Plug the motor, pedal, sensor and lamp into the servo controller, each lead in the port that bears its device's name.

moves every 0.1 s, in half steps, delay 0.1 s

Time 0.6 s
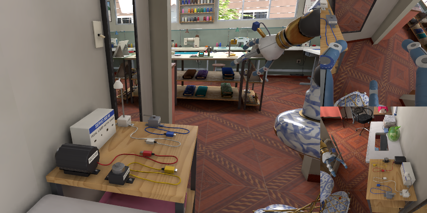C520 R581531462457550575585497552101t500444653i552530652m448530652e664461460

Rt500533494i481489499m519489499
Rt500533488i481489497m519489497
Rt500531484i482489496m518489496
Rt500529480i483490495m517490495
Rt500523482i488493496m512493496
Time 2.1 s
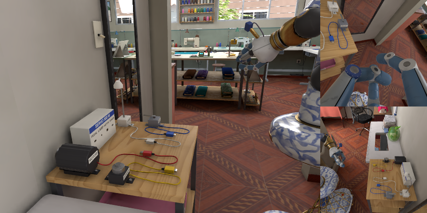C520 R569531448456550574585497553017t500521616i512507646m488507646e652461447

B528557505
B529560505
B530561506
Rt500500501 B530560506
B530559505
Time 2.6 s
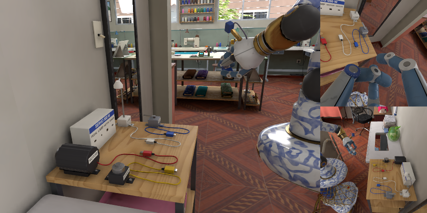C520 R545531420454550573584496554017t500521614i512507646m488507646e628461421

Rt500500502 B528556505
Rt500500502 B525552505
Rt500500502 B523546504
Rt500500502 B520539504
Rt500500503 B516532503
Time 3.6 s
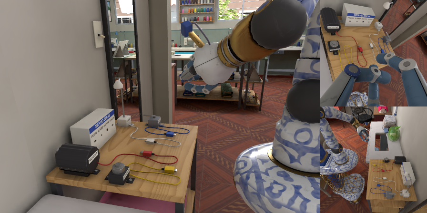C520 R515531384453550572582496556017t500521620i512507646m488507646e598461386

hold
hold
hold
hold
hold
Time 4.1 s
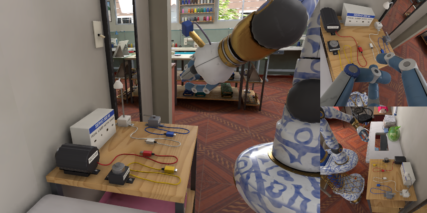C520 R515531384453550572582497557017t500521620i512507646m488507646e598461386

hold
R504508501494506501500
R509520504486514503500
R516534507478522504500
R522546506471532506500
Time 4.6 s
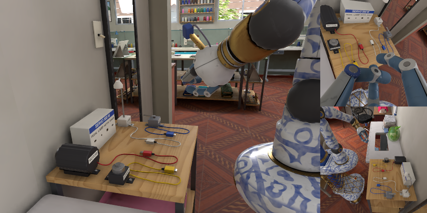C520 R517534384457555572586502551017t500521620i512507646m488507646e598461386

R529556504463546509500
R536566499457558510500
R544572494452570513500
R546576485449584518500
R546574473447600521500
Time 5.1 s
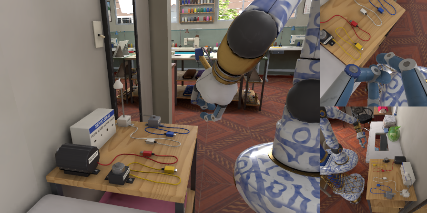C520 R527552384485578561597523495017t500521620i512507646m488507646e595461383

R541570459449616520500
R530564447451630520500
R514556438454642517500
R495546434458654514500
R473536436463666509500
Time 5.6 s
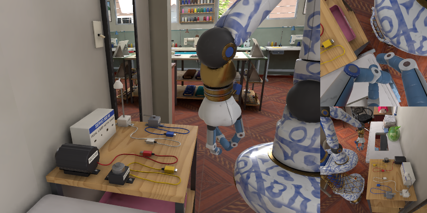C520 R536571369516597516521513403017t500521620i512507646m488507646e588461379

R451528446466674503500
R430522463468680494500
R412516489469682488500e461506508
R401514515468684482500
R399514544467682478500
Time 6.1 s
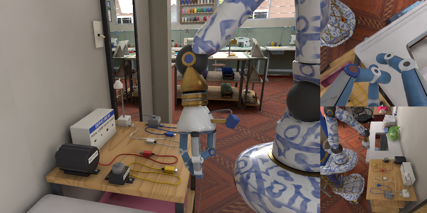C520 R518578358500594466401496490017t500521620i512507646m488507646e578463378

R402516570465678476500
R410516595462674475500
R427518616461666477500
R445520627462658481500e475510527
R464522631462648483500e479510529
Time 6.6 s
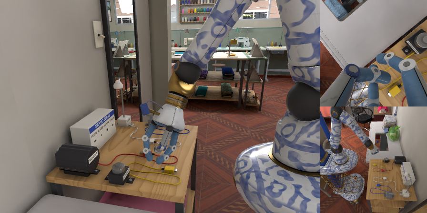C520 R493583382459586468497533594017t500521620i512507646m488507646e567466381

R484522629465636486500e480510524
R499522618467622490500e483508520
R510520606472608493500e485508519
R518520592477592496500
R521516577481576498500
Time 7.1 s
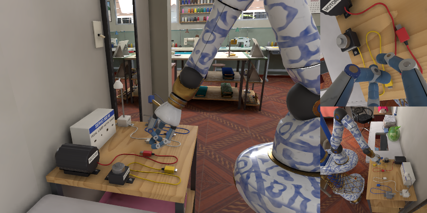C520 R492589415447585497582552525017t500521620i512507646m488507646e561468388

R520512559485560499500
R514508540490542500500
R509504523496524499500
R504502509500510498500
R500500502500502500500
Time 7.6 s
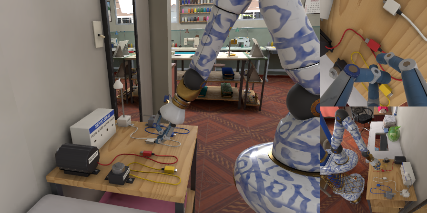C520 R496592428450586510584551483017t500521620i512507646m488507646e559470391

hold
hold
R496514501498498502500
R492530502495498505500
R489540504489498508500
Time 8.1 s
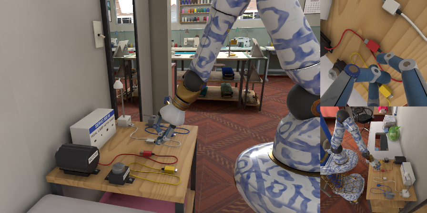C520 R496594428449585509584552483017t500521620i512507646m488507646e557471391

R489542506488496512500
R491540506490496510500
R491536504493498507500
R488526502
R490518502
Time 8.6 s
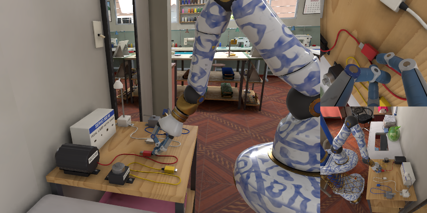C520 R492605429442582500580557480017t500521620i512507646m488507646e544480397

R496508501
hold
hold
R500500500
Ri492495498m508495498
Ri484491490m516491490
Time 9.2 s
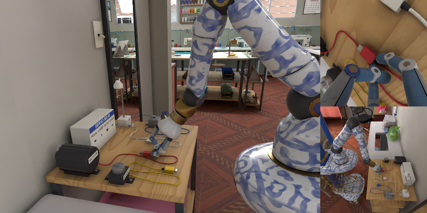C520 R491606429442581500580557480017t500521620i512507646m488507646e542482397

hold
Ri487494491m514494490
Ri482496488m518496488
Ri481498488m519498488
Rt500500497
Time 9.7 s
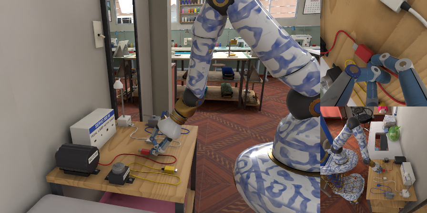C520 R491606429442581500580557480008t500521620i507499643m493499643e542482397

Rt500500496i482498489m518498489
hold
hold
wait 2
R498478502
R494454509500500498500
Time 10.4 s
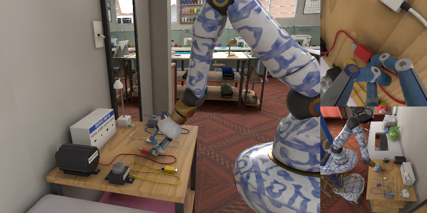C520 R491606429442581500580557480007t500521616i507499643m493499643e542482397

R477442531503500493500
R459442553504502487500
R443460572507506482500e489506496
R432482580510508480500e448536486
R424500572508506480500
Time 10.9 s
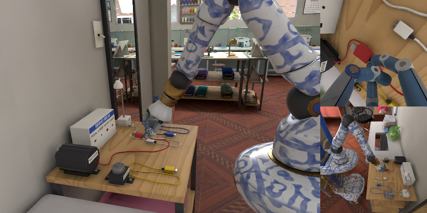C520 R483593440449586504584551480007t500521616i507499643m493499643e548477397

R425510564505504485500
R434516548504504491500
R443518531
R457514519
R471510510
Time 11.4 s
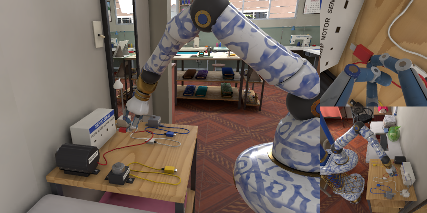C520 R465596456460591509589541479007t500521616i507499643m493499643e531493396

R484504503
hold
hold
hold
R494500501500500498500
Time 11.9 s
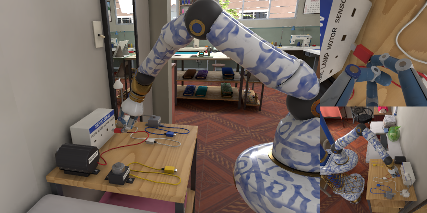C520 R461597457460591510589541479007t500521616i507499643m493499643e528496397

R488498502499500496500
R485498505499500496500
R487500505499500496500
R486500503
R484500503
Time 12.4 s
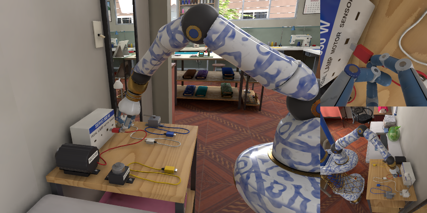C520 R458597458462592509590539479007t500521616i507499643m493499643e526499397

R484500503
R486500503
R487500505
R487498505
R490498502
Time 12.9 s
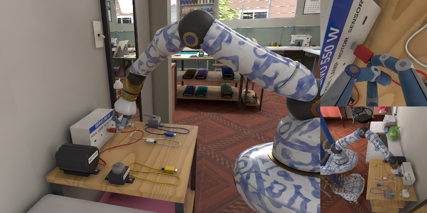C520 R455597459463592509590538479007t500521616i507500643m493500643e524502398

hold
hold
hold
R492498502
R486496503
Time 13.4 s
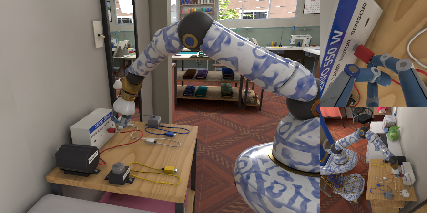C520 R454597459463592509590538479007t500521616i507501643m493501643e524503398

R484496503
R480496504
R479496506
R476496505
R478498504
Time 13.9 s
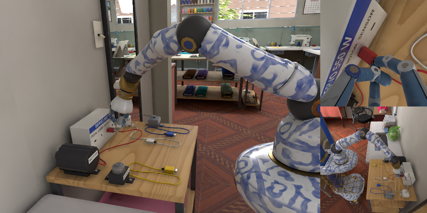C520 R451596460463593509590538478011t500521616i507506644m493507644e523505398

R478498504
R478500504
R478500504
R478500504t500500501
hold
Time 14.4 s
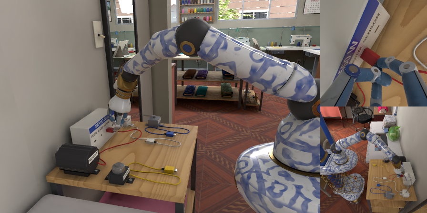C520 R449595461464593509590537478017t500521616i506512645m493512645e522507399

R490504500t500500502
R502506498t500500503
R509506496
R513506495i482490488m518490488
R511504496
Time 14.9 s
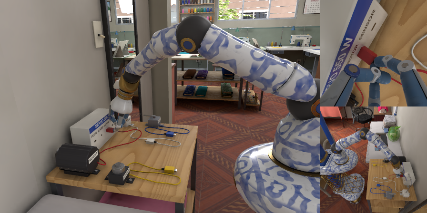C520 R451596460463592509590538479009t500521619i507505644m493505644e523505399

R511502496
hold
hold
hold
Rt500500498i510506501m490506501
Rt500500499i508505500m492505500
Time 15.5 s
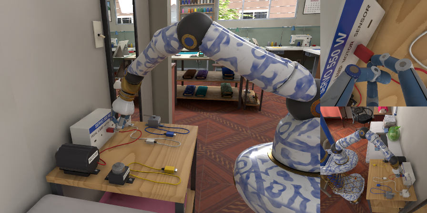C520 R452597460462592509590539479007t500521619i507500643m494500643e524503398

Ri508505499m492505499
Ri506504502m494504502
Rt500500498i500502503m499502503
Rt500500497i497501503m503501503
Ri496500502m503500502
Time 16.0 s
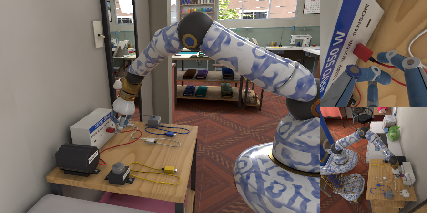C520 R453597459463592509590539479020t500522617i515506645m485507645e524503398

Ri497500501
Rm501500501
Rt500500501
hold
Rt500500502
R504498499t500500502
R524490495t500500502
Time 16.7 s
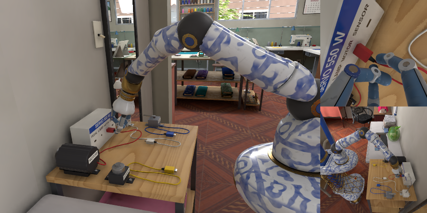C520 R453597459463592509590539479016t500522617i512506646m488506647e524503398

R547480491500498500500t500500502
R575474487504492497500
R591478488507480493500
R584484492509460486500
R565490498515444481500
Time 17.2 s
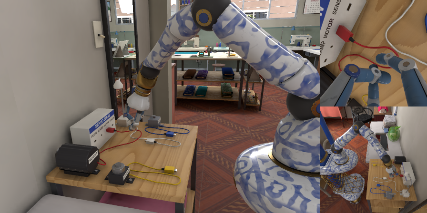C520 R470592457464593509593537490016t500522619i512506646m488506647e532491396

R547494503516438479500
R538496505514434477500
R532498506512434477500
R530498506510434480500
R526498507509434482500
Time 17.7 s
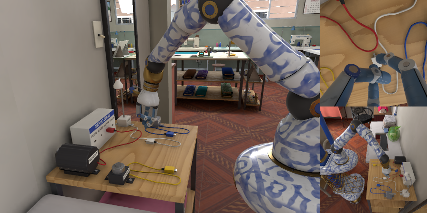C520 R483590457479598505585516550016t500522619i512506646m488506647e537487398

R522498508507434482500
R520498510502432481500e492510514
R520498510500432482500
R516500511501434484500
R514500511499434484500
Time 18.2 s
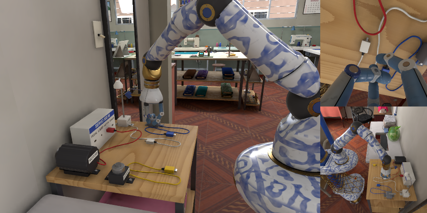C520 R489590460494600501539502592016t500522619i512506646m488506647e536488402

R515500513495434485500
R513500514493432485500
R511500516491432485500
R509500517489434486500
R509500517487434486500
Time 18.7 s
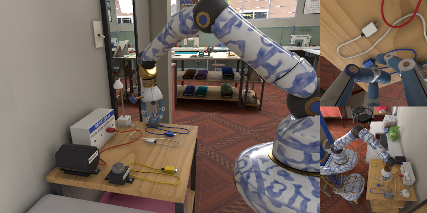C520 R493590463510599497477506597016t500522619i512506646m488506647e535492409

R507502517486434489500
R506502519484434489500
R504504520481434487500
R504506520482438489500
R501508518482442491500
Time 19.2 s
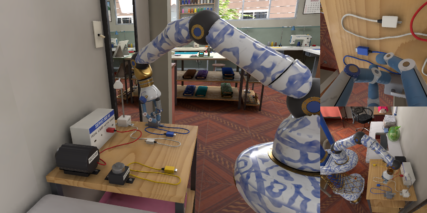C520 R495591468525597493426524563016t500522619i512506646m488506647e533501418

R501508516482450491500
R499510515484460493500
R498512511489472494500
R500514508491482498500
R499510504496490499500
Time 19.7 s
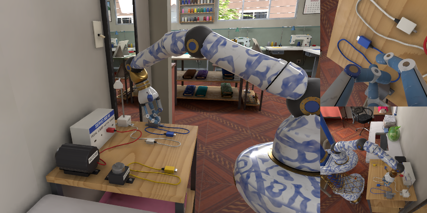C520 R495593472534593491410536526016t500522619i512506646m488506647e531511424

hold
hold
hold
R510512498499500496500
R519524494498500492500
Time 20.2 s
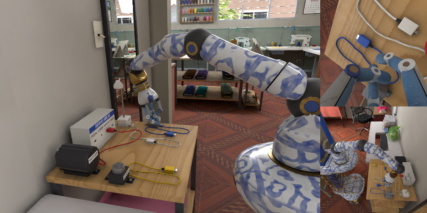C520 R496594473535593491410537523016t500522619i512506646m488506647e530513425

R521532494497500486500
R522536496497500482500
R518538497497502486500
R515534495497502493500
R514524497499500496500
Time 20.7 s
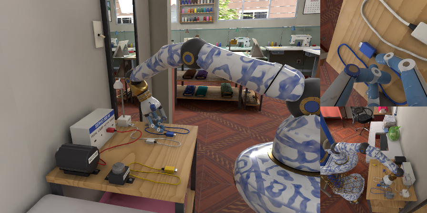C520 R501604471546588488415548523016t500522619i512506646m488506647e528520426

R512516498
hold
R502502500
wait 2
Ri491495496m510495496
Ri484491490m515491490
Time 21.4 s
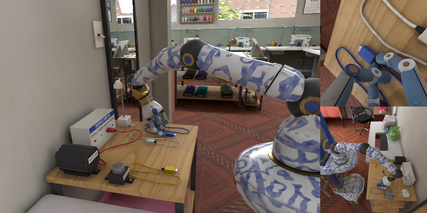C520 R503607471547587488416549523016t500522619i512506646m488506647e528521426

Rm514492491
Ri484493489m516492489
Ri483496489m517496489
hold
Rt500500497i483498490m517499490
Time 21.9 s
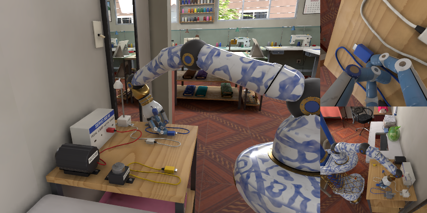C520 R503607471547587488416549523008t500522619i507499643m493498643e528521426

hold
Rt500500497
hold
hold
hold
hold
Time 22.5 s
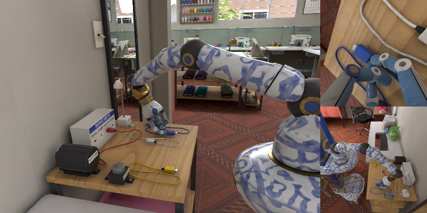C520 R503607471547587488416549523007t500522616i507499643m494499643e528521426

R504476499502506502500
R506452497509514502500
R500450498519532504500
R492462500528550509500
R486474501531560512500
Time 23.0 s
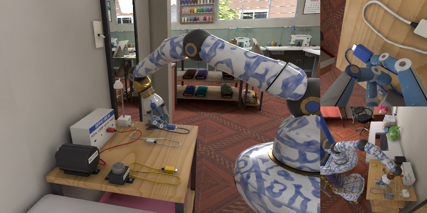C520 R503599470542590489420543542007t500522616i507499643m494499643e530513424

R486482501531564512500
R484488501527566513500
R482490501525566513500
R482492503523566516500
R482496501521568516500
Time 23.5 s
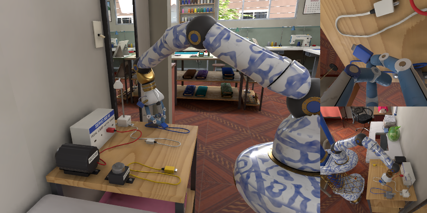C520 R498595471525597493459517590008t500522616i507499643m493499643e531504419

R482496501520568517500
R482498501515568515500
R482498501514568518500
R482498503512568518500e500486478
R482498501508568519500
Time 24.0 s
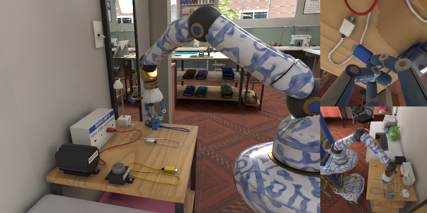C520 R493594472506600498521500598007t500522616i507499643m493499643e533498414

R482498501506568519500
R482500503504570520500
R482500503500570520500
R482500500498568521500
R482500500496568521500
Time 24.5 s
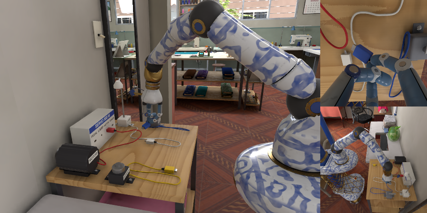C520 R487594472488599503577508564008t500522616i507499643m493499643e533495409

R482500500492568524500
R479500498490566524500
R479500496488566523500
R473502489486564523500
R462504471486554521500
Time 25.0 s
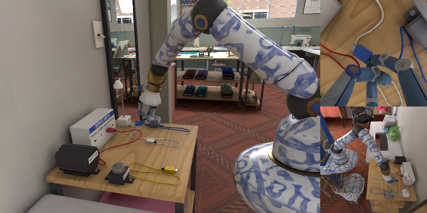C520 R481594472470595508595530504007t500522616i507499643m493499643e534493406

R449502445489540516500
R445500415496520509500
R449500396498506502500
R452500389500500500500
R451502395
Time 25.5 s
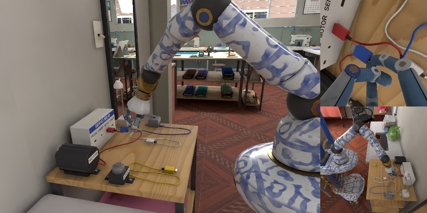C520 R467595452462592510590539478008t500522616i507499643m493499643e532490395

R451504416
R451506438
R459508465
R467508486
R481504498
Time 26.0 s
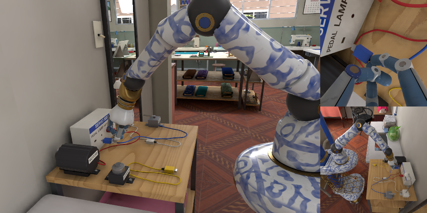C520 R454596434463592510590539479007t500522616i507499643m493499643e528493382

hold
hold
hold
R494500501500502498500
R488500502499504494500
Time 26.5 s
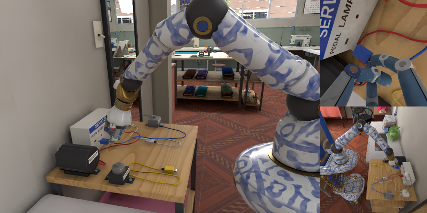C520 R452597434462592510590539479008t500522616i507499643m493499643e527495382

R486500501
R486500501500500498500
R488498502
R489500504
R489500504
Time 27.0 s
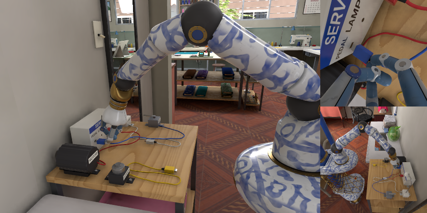C520 R449597435465593510591536478007t500522616i507499643m493499643e524499381

R488500502
R490498502
hold
R496500501
hold
